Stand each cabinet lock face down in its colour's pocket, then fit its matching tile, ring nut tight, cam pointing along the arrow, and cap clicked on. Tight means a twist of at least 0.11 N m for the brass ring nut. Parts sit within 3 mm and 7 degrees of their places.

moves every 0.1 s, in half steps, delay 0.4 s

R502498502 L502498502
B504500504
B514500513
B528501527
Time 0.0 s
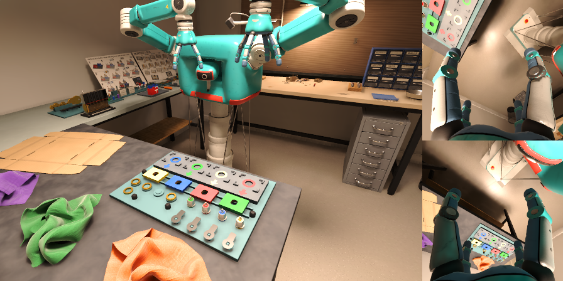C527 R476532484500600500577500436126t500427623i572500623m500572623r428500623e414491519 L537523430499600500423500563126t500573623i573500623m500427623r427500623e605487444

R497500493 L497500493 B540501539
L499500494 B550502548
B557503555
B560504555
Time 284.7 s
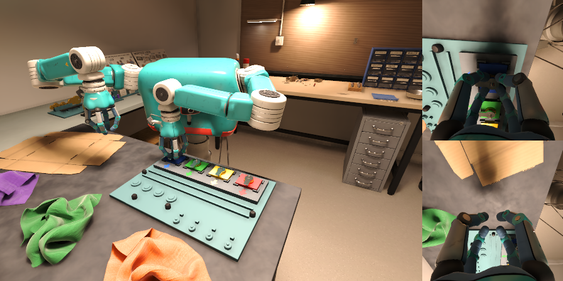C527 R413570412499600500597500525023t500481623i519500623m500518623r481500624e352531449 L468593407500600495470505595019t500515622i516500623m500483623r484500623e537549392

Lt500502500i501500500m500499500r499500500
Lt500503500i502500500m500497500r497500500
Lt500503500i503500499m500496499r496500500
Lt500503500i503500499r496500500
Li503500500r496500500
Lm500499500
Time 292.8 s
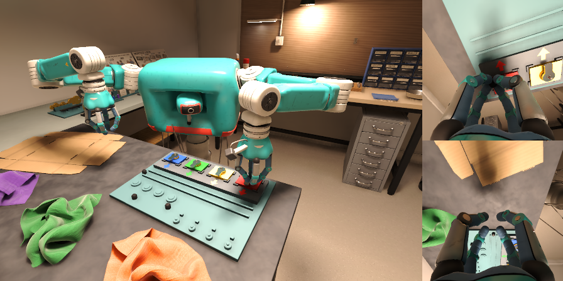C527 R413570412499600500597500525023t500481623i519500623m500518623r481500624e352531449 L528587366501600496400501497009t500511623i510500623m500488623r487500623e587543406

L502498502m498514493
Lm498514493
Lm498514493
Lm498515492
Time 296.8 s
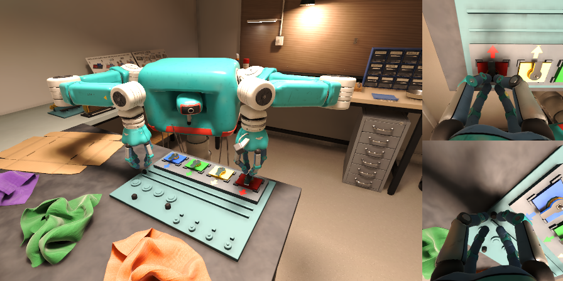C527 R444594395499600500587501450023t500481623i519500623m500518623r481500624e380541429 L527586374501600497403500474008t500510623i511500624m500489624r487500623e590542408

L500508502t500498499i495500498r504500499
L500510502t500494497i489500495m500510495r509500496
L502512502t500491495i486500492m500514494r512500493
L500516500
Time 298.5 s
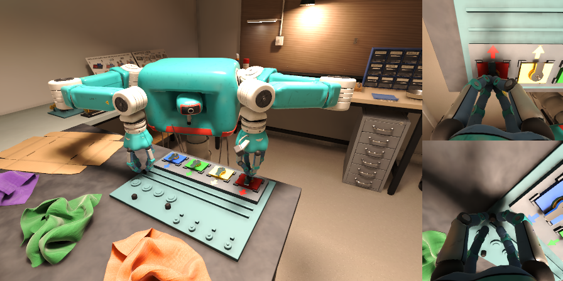C527 R444596394499600500586501449023t500481623i519500623m500518623r481500624e381543429 L527587374501600498403501474000t500506624i507500625m500494626r492500624e590543408

Li482500489
Lt500492496i486500493m500513493r511500494
Lt500495498i491500496m500508496r506500497
Lt500495497i491500495
R500500502 Lt500495497i491500495m500508495
R500506502
R500512502500500498500e493502503 Lm500508495
R500516502
R500514500 Lt500495497i491500495
R500510502
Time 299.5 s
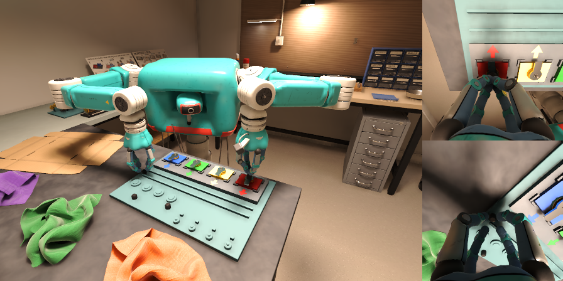C527 R444596395499600500586501449023t500481623i519500623m500518623r481500624e381543429 L527586374501600497403500474000t500506624i507500625m500494625r492500624e590542408

R500504502 Li492500495m500508496
hold
Rt500505500i495500500m500496501r505500500
Ri494500500r506500500 Lt500496497i492500496m500507496r506500496
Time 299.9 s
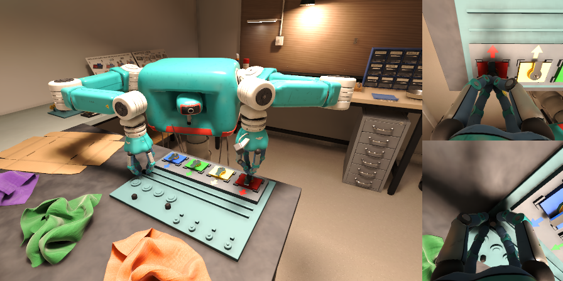C527 R444599394500600501586500449023t500481623i519500623m500518623r481500624e380544429 L527586374501600498403500474000t500506624i507500625m500494624r492500624e590543408

Rt500506500m500495500
Rt500506500i494500500m500494500r506500500
Rt500506500i494500500m500494500r506500500 Lm500507496r506500497
Rt500501499i494500499m500499499r506500499
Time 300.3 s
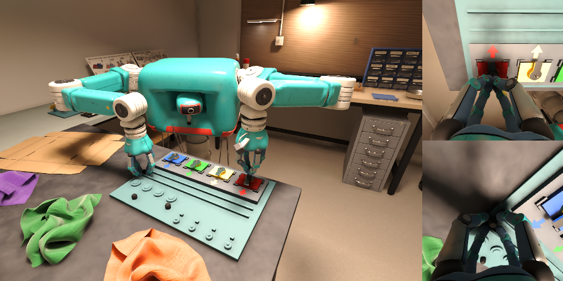C527 R444600395500600501586500449021t500483623i517500624m500517624r483500624e380545429 L527586374501600497403500474000t500506624i508500624m500494624r492500624e590542408

Rt500504497i494500496m500494496r506500496
Rt500507495i489500493m500489493r511500493
Rt500510495i485500491m500485492r514500491
Ri486500492
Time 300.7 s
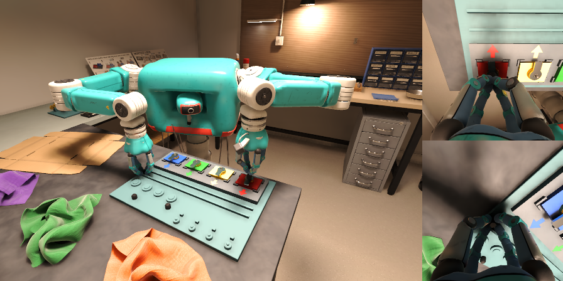C527 R444600395500600500586500449012t500488624i513500625m500513625r487500625e380545429 L527586374501600497403500474000t500506623i508500624m500494624r492500623e590542408

Li493500496
Rr513500493 Lm500506496
hold
hold
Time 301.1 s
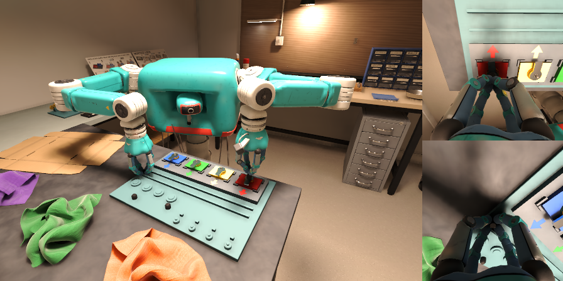C527 R444600395500600501586500449010t500489623i512500623m500512623r489500623e380545429 L527586374501600498403500474000t500506623i508500624m500494624r492500623e590543408

R502486502
R502470502
R507452505498494500500
R516444511498484500500
R540454526500462500500
R561472541500442500500 Lt500497497
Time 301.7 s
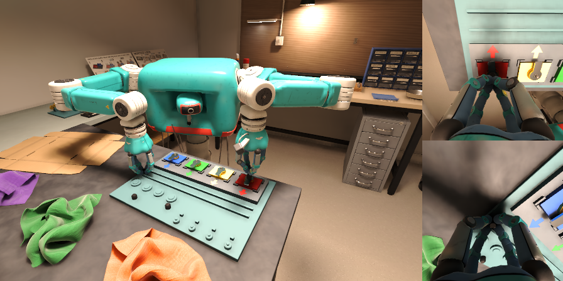C527 R444598395500600501586500449010t500489623i512500623m500512623r489500623e380544429 L527586374501600498403500474000t500506623i508500624m500494624r492500623e590543408

R576486549500428500500
R578496550500424500500
R563502541500440500500 Lt500496498
R544504527500460500500
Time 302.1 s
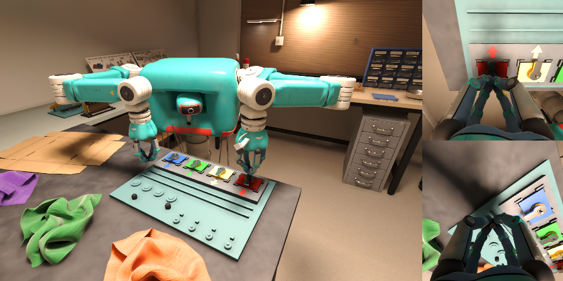C527 R450589398500600500595500468010t500489623i512500623m500512623r489500623e383539428 L527586374501600497403500474000t500506623i508500624m500494624r492500623e590542408

R523504517500476500500 Li494500496r505500497
R513502509500488500500
Li494500497m500506497
Lt500497498
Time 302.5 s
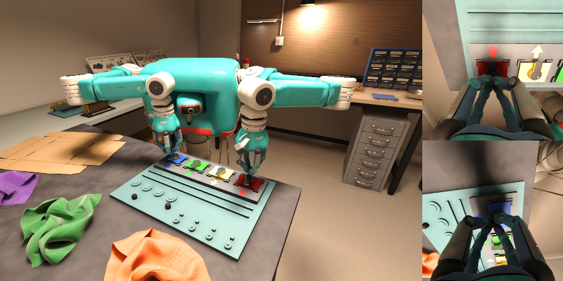C527 R465589408500600500599500517010t500489623i512500623m500512623r489500623e394540426 L527586374501600497403500474000t500507622i507500624m500494624r492500623e590543408

R500496502500500500500
Lm500505497
hold
R500498502
Li494500497
Lt500502501i500500499m500500499r501500501
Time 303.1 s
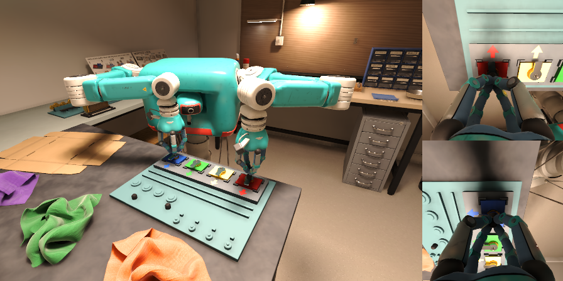C527 R467589409500600501597500525010t500489623i512500623m500512623r489500623e397540425 L527586374501600497403500474000t500507622i508500624m500494623r492500623e590543408

Lt500500501i499500500r502500501
R500502500 Li499500500r503500500
R502506500 Lt500498499m500501500r504500499
R502506502 Lt500501498i500500498m500499499r503500498
R502506502 Lt500499497i496500496m500502497r507500496
R500506502
hold
R500500502
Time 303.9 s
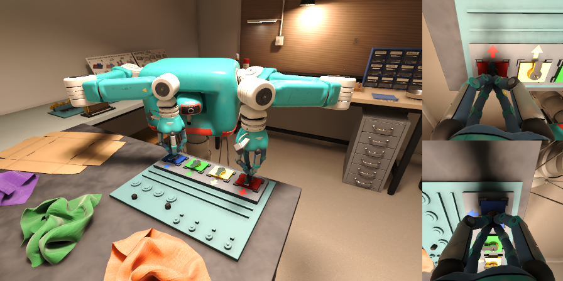C527 R467590409500600501597500525010t500489623i512500623m500512623r489500623e397541425 L527586374501600498403500474002t500508623i509500625m500492623r492500625e590543408

hold
hold
hold
Li496500498
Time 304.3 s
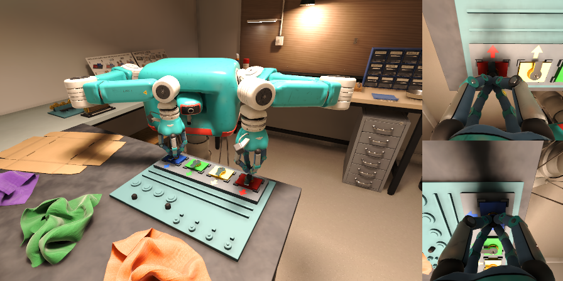C527 R467592409500600501597500525010t500489623i512500623m500512623r489500623e396542425 L527586374501600498403500474003t500508621i508500622m500492621r493500623e590543408

hold
hold
hold
Lr506500497
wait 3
Li495500498
hold
hold
Rt500510495m500487494
hold
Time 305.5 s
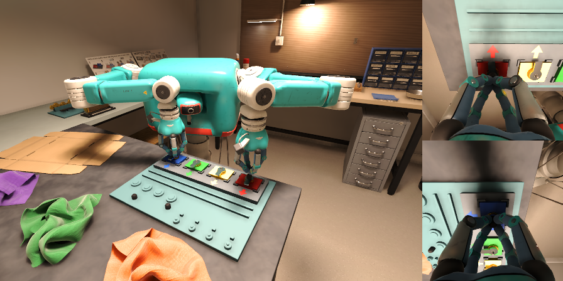C527 R467592409500600501597500525010t500489623i512500623m500512623r489500623e396542425 L527586374501600497403500474003t500508621i507500622m500492621r493500623e590543408

hold
hold
hold
Li495500498
Lr506500497
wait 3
R500496500t500505497i492500496m500492496r507500496 L490496498500498500500t500500499i497500498m500502499r505500497
Rt500501500i499500500m500499500r501500500 L475496493500496500500t500504501i503500500m500496501r499500499
R500494502t500499500i501500500m500501500r499500500 L454498487500490500500t500510501i510500500m500489501r491500499
Rt500497500i503500500m500503500r498500500 L436498481500486500500t500512501i512500501m500487501r488500500
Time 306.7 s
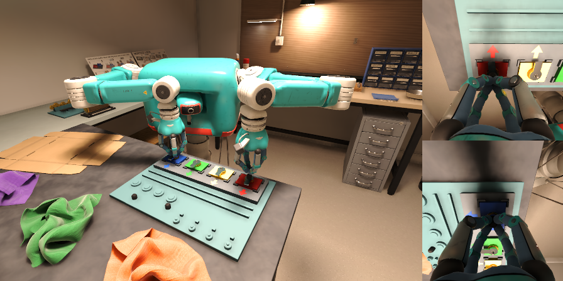C527 R467592409500600501597500525010t500489623i512500623m500512623r489500623e396542425 L527586374501600497403500474003t500508621i507500623m500492622r494500623e590543408

Rt500496499i503500499m500504499r497500499 L418498474500482500500t500509501i510500501m500491501
R502494500t500493499i507500499m500507499r493500499e502490500 L404498469500478500500t500504501
R502484502t500494500i505500500m500505500r494500500 L400498470500478500500i502500500
R501476504t500504500i496500500m500496500r504500500 L400498470500478500500t500499500m500501500
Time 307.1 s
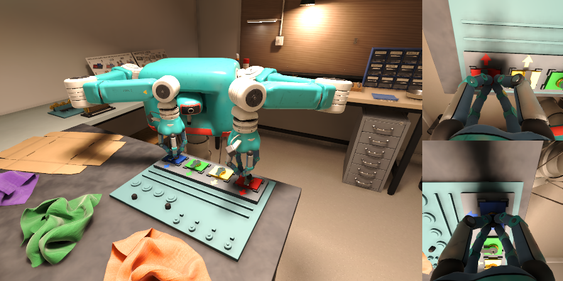C527 R467591409500600501597500525013t500488624i513500624m500514624r487500624e396541425 L520586371501600498405500469014t500514622i511500622m500486622r490500622e585543404

R501480504t500504500i496500500m500496500r504500500 L398498470500478500500
R500488500t500505500i495500500m500495500 L400500470500478500500
R500492500t500505500i495500500m500495500r505500500 L414506473498480502500t500499500
Rm500495500 L429514478498484502500
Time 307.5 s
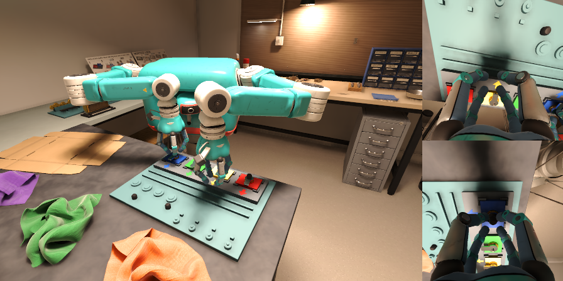C527 R467590409500600501597500525025t500481623i518500623m500519623r482500623e397540425 L499586364501600498411500454027t500521623i519500623m500480623r482500623e566545395

Rt500505500i495500500m500495500r504500500 L448526484500488500500
R500500502t500505500i495500500m500494500r505500500 L463532489500492500500t500499500m500501500
R500502502t500505500i495500500m500495500r505500500 L481526494
R502502502t500505500i494500500m500494500r505500500 L492516498498498502500
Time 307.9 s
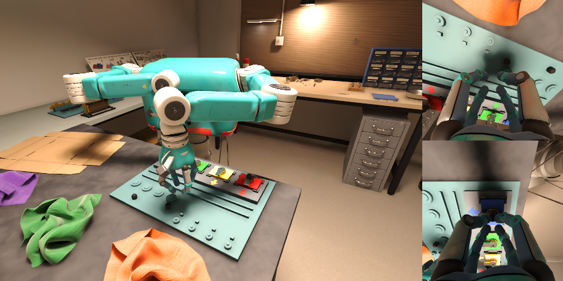C527 R467587409500600501597500525012t500488623i513500623m500513623r487500623e397538425 L479588357501600498419500441025t500519623i519500623m500481623r481500623e543545392

R502504502t500505499i494500499m500494499r506500499 L498506502
R500508502t500504498i494500497m500494497r506500497 L500500502
R500510502t500506497i491500496m500491496r509500496
R500512502t500507496i489500494m500490494r510500494
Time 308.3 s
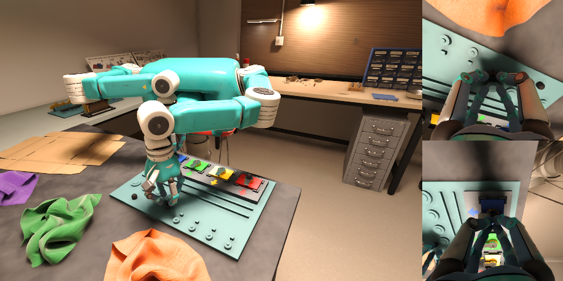C527 R467588409500600501597500525002t500493624i509500624m500508624r491500624e397538425 L472594354502600498422500437023t500518623i519500623m500481623r481500623e533547392

R500514502t500508496i488500494m500488494r512500494
R500518502
R500520502
R500520502
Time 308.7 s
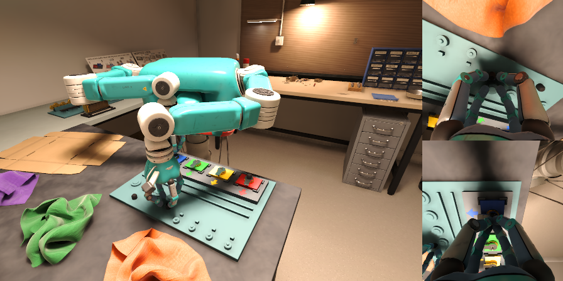C527 R467589409500600500597500525000t500494624i508500624m500507624r492500624e397539425 L472594354501600497423499437023t500518623i519500623m500482623r481500623e533548392

R500522502
R500520502
R500508502
R500494502
R500488502
R500484502t500508495i488500493m500488493
Rt500509495i486500492m500487492r513500492
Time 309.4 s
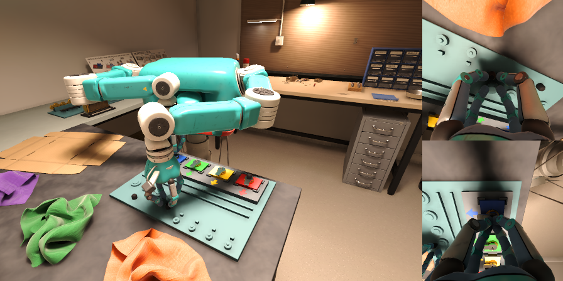C527 R467589409501600500597500525000t500494624i508500624m500507624r493500624e397540425 L472595354501600497423499437023t500518623i519500623m500482623r481500623e533548392

Rt500510494i485500491m500486491r515500491
R500496500t500511494i484500491m500485491r516500491 L500498502
Ri484500490r516500491
Rm500485491
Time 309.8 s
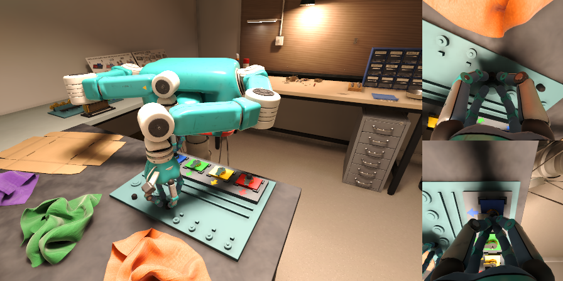C527 R467588409500600501597500525000t500494624i507500624m500506624r493500624e397539425 L472595354501600497423499437023t500518623i519500623m500482623r481500623e533548392

Rt500508495i488500493m500489493r512500493
Rt500505497i493500496m500493496r507500496
Rm500494496r506500496
Rt500505497i493500496
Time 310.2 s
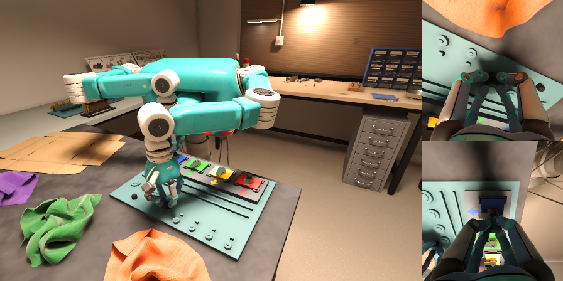C527 R467587409500600501597500525000t500494624i507500624m500507624r493500624e397538425 L472595354501600497423499437023t500518623i519500623m500482623r481500623e533548392

L503500496
Ri493500496 L503502493500500498500
L503504494
L500506498
R502498502t500504498 L500508500
Rr506500497 L500510502
L502508502
Ri494500497
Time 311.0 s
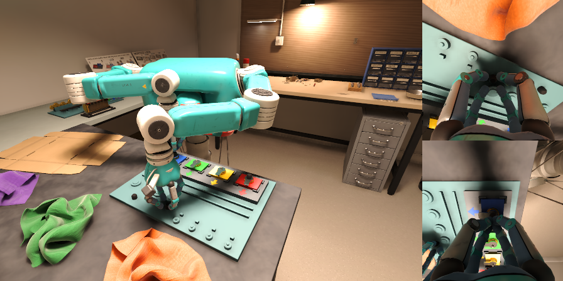C527 R467587409500600501597500525000t500494623i508500624m500507624r492500624e397538425 L472595353502600497423500437023t500518623i519500623m500482623r481500623e532548393

L502498500
Rt500504497 Lt500497500i496500500m500503500r504500500
Lt500496500i495500500m500504500r505500500
Lt500496500m500504500
